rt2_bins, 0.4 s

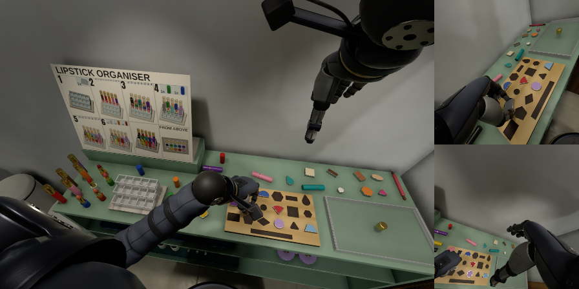R 441 -13 415, 0 0 -100, 100 0 0, 96, tips 15 -12 123, 21 106 124, 4 106 125, -13 107 122, -28 104 102. L 390 49 78, -7 -22 -97, -96 27 1, 8, tips 15 -32 124, 16 -65 125, 7 -44 66, -10 -42 58, -22 -41 53. Base. Camera 122 32 643, 60 27 -75, 41 -91 0

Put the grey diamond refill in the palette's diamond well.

0 128 128 128 128 128 128 0 128 128 128 128 128 128 128 128 128 128 128 128 128 128 128 128 90 100 129 128 127 255 128 128 128 128 128 128 128 128 128 128 128 128 128 128 128 128 128 128
